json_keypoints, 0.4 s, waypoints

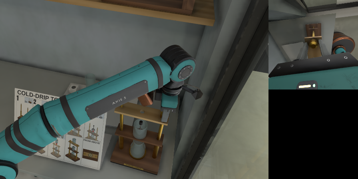R 597 -547 1117, 0 0 -100, -98 -20 0, 37. Camera 96 -566 1691, 70 19 -69, 31 -95 5
{"arm": {"points": [596.3, -546.8, 1237.3, 625.0, -541.1, 1117.4, 568.6, -552.4, 1117.2]}}

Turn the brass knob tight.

{"arm": {"points": [596.3, -547.0, 1237.4, 614.8, -540.3, 1117.5, 578.5, -553.0, 1117.3]}}
